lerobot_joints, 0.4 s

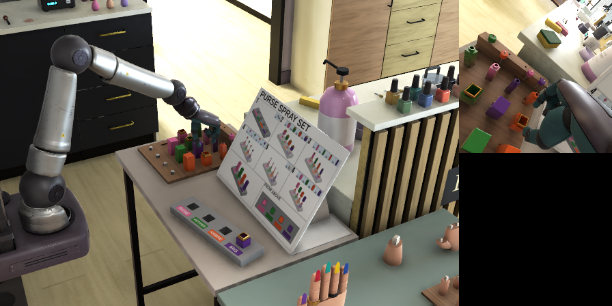R joints -28 26 -14 97 -6 21 18, 599 152 94, 0 0 -100, 100 6 0, 24, tips 15 20 124, 15 74 126, 6 44 74, -10 40 66, -21 39 60. Torso joints 558. Base. Camera -84 -1344 1033, 39 76 -51, 89 -45 1
{"j1.pos": -27.8, "j2.pos": 25.7, "j3.pos": -14.0, "j4.pos": 97.4, "j5.pos": -5.7, "j6.pos": 21.3, "j7.pos": 18.2, "grip.pos": 25, "thumb_x.pos": 15.2, "thumb_y.pos": 20.1, "thumb_z.pos": 124.2, "index_x.pos": 15.1, "index_y.pos": 73.9, "index_z.pos": 125.7, "middle_x.pos": 6.4, "middle_y.pos": 43.7, "middle_z.pos": 73.9, "ring_x.pos": -9.6, "ring_y.pos": 40.4, "ring_z.pos": 65.7, "little_x.pos": -21.0, "little_y.pos": 39.2, "little_z.pos": 59.7, "t1.pos": 557.7, "forward.pos": 0.0, "left.pos": 0.0, "turn_left.pos": 0.0}

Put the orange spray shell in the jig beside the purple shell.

{"j1.pos": -28.2, "j2.pos": 28.8, "j3.pos": -14.6, "j4.pos": 99.1, "j5.pos": -5.7, "j6.pos": 16.7, "j7.pos": 19.2, "grip.pos": 24, "thumb_x.pos": 15.1, "thumb_y.pos": 20.2, "thumb_z.pos": 124.2, "index_x.pos": 15.4, "index_y.pos": 74.1, "index_z.pos": 125.7, "middle_x.pos": 6.3, "middle_y.pos": 43.7, "middle_z.pos": 73.8, "ring_x.pos": -9.6, "ring_y.pos": 40.5, "ring_z.pos": 65.1, "little_x.pos": -21.6, "little_y.pos": 39.4, "little_z.pos": 59.3, "t1.pos": 557.7, "forward.pos": -0.1, "left.pos": 0.1, "turn_left.pos": 0.0}
